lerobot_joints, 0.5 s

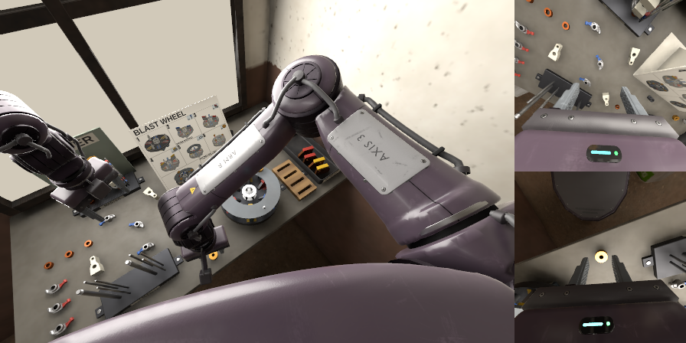R joints 93 -12 -122 99 -57 -1 11, 296 84 843, 0 0 -100, -14 99 0, 43. L joints 122 60 -131 112 -72 9 12, 437 306 984, 0 0 -100, 81 -59 0, 78. Torso joints 778. Base. Camera 126 -12 1478, 55 -12 -83, -21 -98 0
{"right_j1.pos": 93.4, "right_j2.pos": -12.0, "right_j3.pos": -122.5, "right_j4.pos": 99.1, "right_j5.pos": -56.8, "right_j6.pos": -1.5, "right_j7.pos": 11.4, "right_grip.pos": 39, "left_j1.pos": 121.5, "left_j2.pos": 59.5, "left_j3.pos": -131.4, "left_j4.pos": 112.1, "left_j5.pos": -71.7, "left_j6.pos": 8.9, "left_j7.pos": 12.4, "left_grip.pos": 71, "t1.pos": 778.3, "forward.pos": 0.0, "left.pos": 0.0, "turn_left.pos": 0.0}

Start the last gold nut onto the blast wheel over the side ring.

{"right_j1.pos": 85.3, "right_j2.pos": -10.6, "right_j3.pos": -121.5, "right_j4.pos": 94.6, "right_j5.pos": -59.8, "right_j6.pos": -7.3, "right_j7.pos": 6.4, "right_grip.pos": 39, "left_j1.pos": 121.6, "left_j2.pos": 59.6, "left_j3.pos": -131.4, "left_j4.pos": 112.2, "left_j5.pos": -71.7, "left_j6.pos": 8.9, "left_j7.pos": 12.4, "left_grip.pos": 71, "t1.pos": 778.1, "forward.pos": -0.1, "left.pos": 0.0, "turn_left.pos": 0.0}
